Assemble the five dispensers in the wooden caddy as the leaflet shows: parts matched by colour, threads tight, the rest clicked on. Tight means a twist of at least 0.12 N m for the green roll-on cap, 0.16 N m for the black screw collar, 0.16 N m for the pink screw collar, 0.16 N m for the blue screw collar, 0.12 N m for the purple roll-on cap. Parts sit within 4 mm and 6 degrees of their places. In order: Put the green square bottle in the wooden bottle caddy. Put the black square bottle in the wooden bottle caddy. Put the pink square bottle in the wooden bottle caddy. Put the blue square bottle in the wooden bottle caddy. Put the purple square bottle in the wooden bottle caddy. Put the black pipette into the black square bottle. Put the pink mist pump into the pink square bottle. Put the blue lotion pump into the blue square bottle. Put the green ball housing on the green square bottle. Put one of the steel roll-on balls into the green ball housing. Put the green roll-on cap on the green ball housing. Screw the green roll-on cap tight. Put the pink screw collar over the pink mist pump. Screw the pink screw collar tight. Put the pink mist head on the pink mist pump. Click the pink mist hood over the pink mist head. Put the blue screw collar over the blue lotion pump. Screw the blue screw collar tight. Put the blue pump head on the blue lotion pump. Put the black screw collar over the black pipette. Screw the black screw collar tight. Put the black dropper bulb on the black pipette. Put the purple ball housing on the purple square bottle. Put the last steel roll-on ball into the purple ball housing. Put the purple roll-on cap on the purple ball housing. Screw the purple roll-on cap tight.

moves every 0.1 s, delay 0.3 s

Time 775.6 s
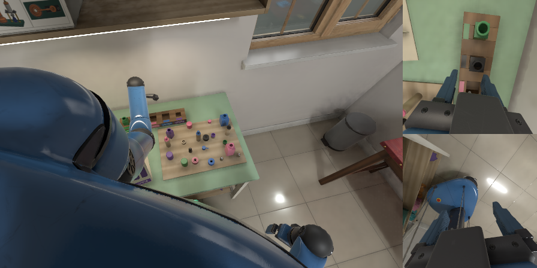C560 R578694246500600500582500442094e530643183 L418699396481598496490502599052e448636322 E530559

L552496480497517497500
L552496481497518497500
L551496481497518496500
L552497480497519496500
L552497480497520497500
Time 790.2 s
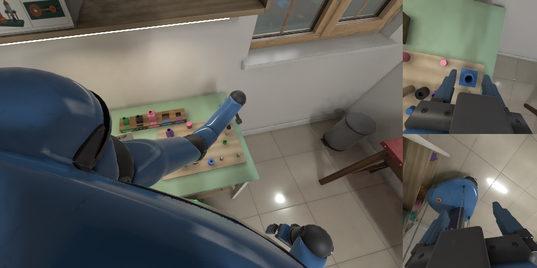C560 R578694246500600500582500442094e529643183 L536698401491591539597500523056e494635315 E530559

L500509499
L500504500
hold
hold
L500500500500500499483
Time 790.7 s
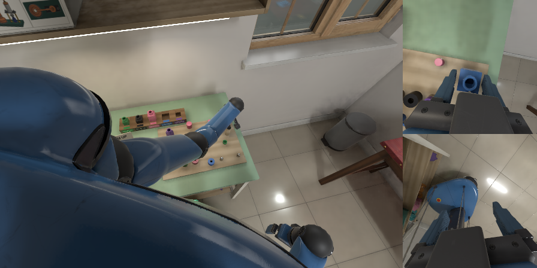C560 R578694246500600500582500443094e529643183 L536708401491591540597500523056e496633316 E530559

hold
hold
hold
hold
hold
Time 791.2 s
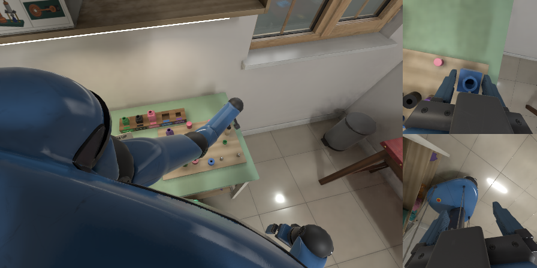C560 R578694246500600500582500443094e529643183 L536708401491591540597499523056e496633316 E530559

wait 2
L499491500500500500490
L496482500
L485477501
L473477502
L462484503500501500500
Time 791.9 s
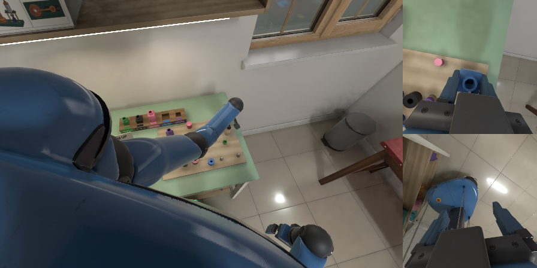C560 R578694246500600500582500443094e529643183 L536706401491591540597499522044e495634316 E530559

L453492504
L449496505
L450497505500500501500
L450498504
L449498504
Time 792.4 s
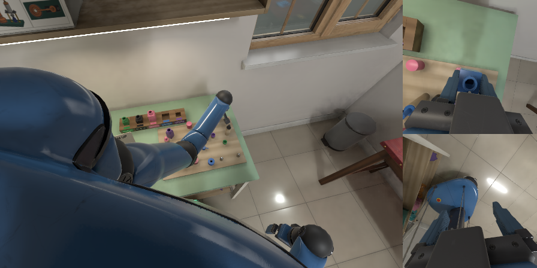C560 R578694246500600500582500442094e529643183 L517697403492592540598499521044e482642309 E530559

L449497504500500500500
L450497504500501500500
L449498504
L449498504
L450497504
